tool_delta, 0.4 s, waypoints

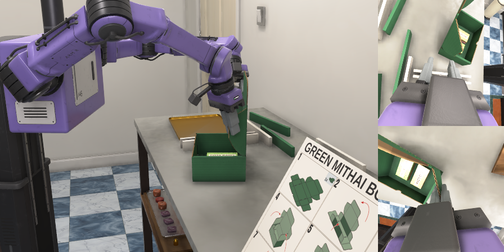R 112 371 1257, 23 96 19, 59 2 -81, 6. L 158 356 1600, 7 74 -67, -97 -10 -21, 38. Base. Camera 539, -1 27 96, 100 3 0

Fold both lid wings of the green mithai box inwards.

R500501502500500500494 L505486531482524528500 B500500500
